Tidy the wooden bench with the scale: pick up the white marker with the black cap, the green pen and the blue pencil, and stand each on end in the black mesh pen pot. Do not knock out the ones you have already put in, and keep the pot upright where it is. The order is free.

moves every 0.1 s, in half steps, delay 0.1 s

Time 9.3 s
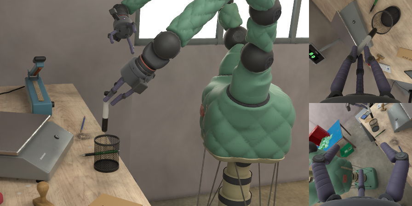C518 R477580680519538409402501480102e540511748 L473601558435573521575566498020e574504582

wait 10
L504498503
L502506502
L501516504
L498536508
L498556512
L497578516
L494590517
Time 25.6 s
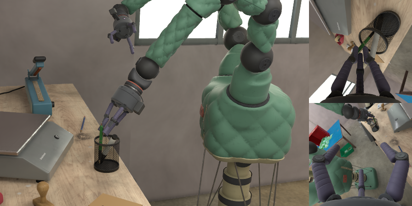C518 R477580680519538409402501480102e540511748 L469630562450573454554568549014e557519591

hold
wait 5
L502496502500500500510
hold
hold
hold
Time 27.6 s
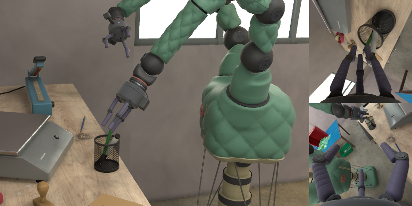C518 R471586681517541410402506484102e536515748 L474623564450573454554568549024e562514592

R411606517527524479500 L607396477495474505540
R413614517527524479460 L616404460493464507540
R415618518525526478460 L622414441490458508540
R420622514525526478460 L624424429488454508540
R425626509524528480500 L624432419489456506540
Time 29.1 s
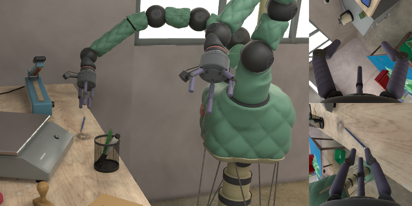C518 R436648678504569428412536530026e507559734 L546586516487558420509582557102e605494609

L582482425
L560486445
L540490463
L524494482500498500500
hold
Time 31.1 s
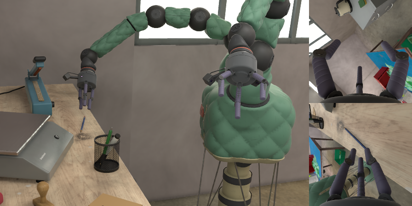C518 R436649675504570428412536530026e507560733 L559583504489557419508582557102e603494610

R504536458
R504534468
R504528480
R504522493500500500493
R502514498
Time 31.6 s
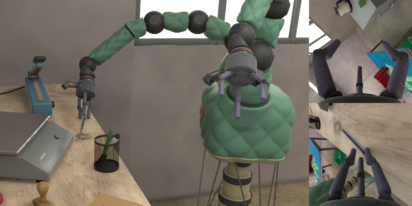C518 R437656669505570428411536529026e505565728 L559584504489557419508582557102e603494610

R502508502500500500488
R502510502
R504510501500500500479
hold
R506504499
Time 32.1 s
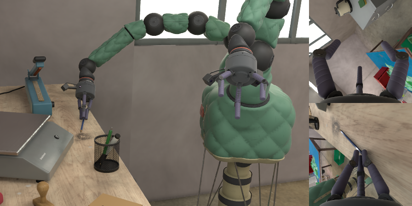C518 R436657669504569428411536529008e505567728 L559584504489557419508582557102e603494610

hold
hold
R506490499
R507476497
R507450493501496504500
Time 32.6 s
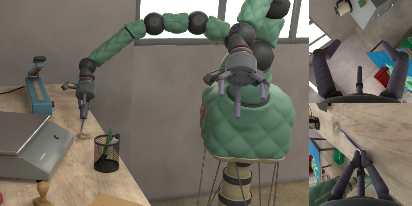C518 R437656669504569428411536529001e505565728 L559583504489557419508582557102e603494610

R507418487500488512500
R509386477500472533500
R515376464500456551500
R516378450499442567500
R520386441499434573500
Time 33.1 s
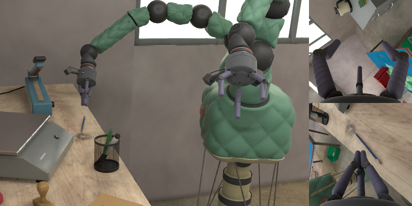C518 R438639664503570429402517514002e508552728 L559583504490557419508582557102e603494610

R522394429499432575500
R526396422501430576500
R528400410501430576500
R532404400503430576500
R535410389503430576500
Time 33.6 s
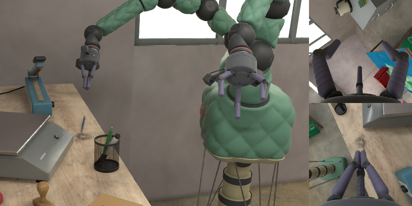C518 R443615646499571430417460461002e517533719 L559584504490557419508582557102e603494610

R538414381503430576500
R540420373503430574500
R543428370505430575500
R544436364505432575500
R544442362505432575500
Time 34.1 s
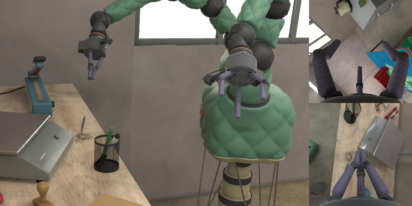C518 R451600619495572431476432430002e524526705 L559584504490557419508582557102e603494610

R545450360508430573500
R543458360508430573500
R542468362510432571500
R541478366509436567500
R539488379508448553500
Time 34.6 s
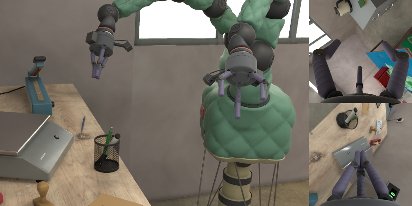C518 R459592590491573433546443432002e529527687 L559584504490557419508582557102e603494610

R532496400505464538500
R524500429502480523500
R517502455
R511498478
hold
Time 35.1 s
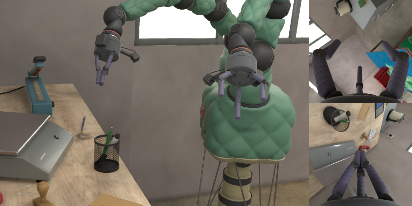C518 R464593574490573433566455440002e531532677 L559584504489557419508582557102e603494610

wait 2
R502498502
hold
R500498508
R498500520
R492504541500500498500
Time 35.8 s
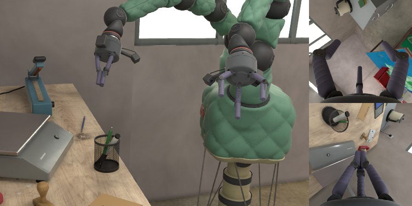C518 R464593574489573433566454440002e531532677 L559584504489557419508582557102e603494610

R484512568501502496500
R476522597502504492500
R471530625501508486500
R466534640502512482523
R466538648504514480500
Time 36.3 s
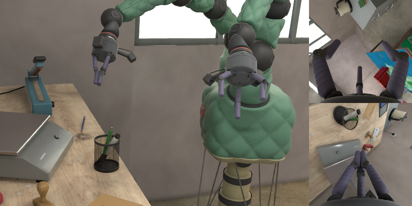C518 R460597588491574433563452438002e529529686 L559584504489557419508582557102e603494610

R466540650504514480500
R466544650504514480500
R464546650504514480500
R466548648506514481500
R464550648506514481500
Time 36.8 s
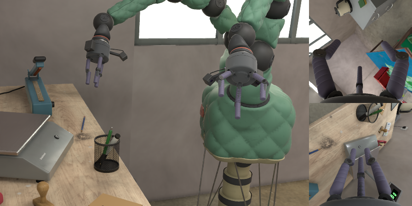C518 R452606619495576435549445432025e524528704 L559584504489557419508582557102e603494610

R466552648506514481500
R464556646506516481500
R465560644506516481500
R466566640506518481500
R466572638508520479500
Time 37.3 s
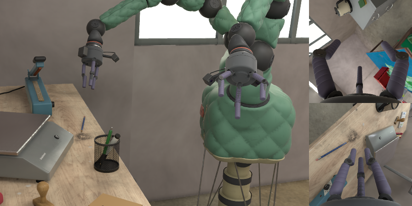C518 R443619652499579439531442425025e517535721 L559584504489557419508582557102e603494610

R468584628509522477500
R468594616509524475500
R476600589509522477500
R481596553507516485500
R490580520506510491500
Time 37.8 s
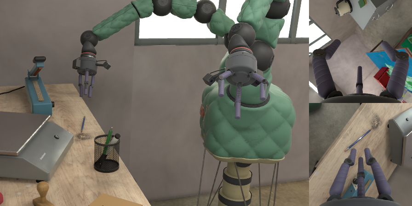C518 R437636674503582443511443419025e511546728 L559584504489557419508582557102e603494610

R496556499
R500532492
hold
hold
hold
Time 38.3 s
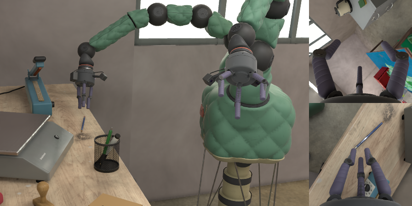C518 R435648676504583445505445417025e508556727 L559584504489557419508582557102e603494610

hold
R504504491
R506510479498498500500
R509522463498496500500
R509530455
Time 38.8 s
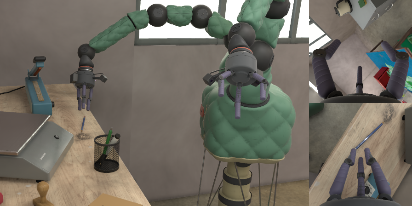C518 R436649674504583444506444417025e508556726 L559583504489557419508582557102e603494610

R506532458
R507532467500498502500
R504524482
R504520493500500500494
R502512500500500500500
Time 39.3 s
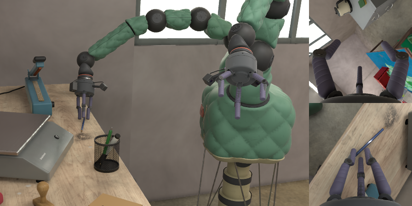C518 R437657666505583444507444417025e507562721 L559584504489557419508582557102e603494610

R502510502500500500489
R504510501
R504508501500500500486
hold
R502504500
